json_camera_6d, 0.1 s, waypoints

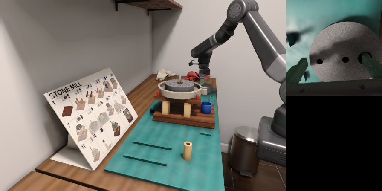R 408 -74 1279, 2 94 35, 32 -34 88, 110. Camera 1258, -2 -94 -35
{"arm": {"position": [0.408, -0.074, 1.279], "rotation": [-0.948, -0.092, 0.306, 0.319, -0.342, 0.884], "gripper": 0.110}}

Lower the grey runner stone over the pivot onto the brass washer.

{"arm": {"position": [0.408, -0.057, 1.287], "rotation": [-0.947, -0.096, 0.305, 0.320, -0.332, 0.887], "gripper": 0.110}}
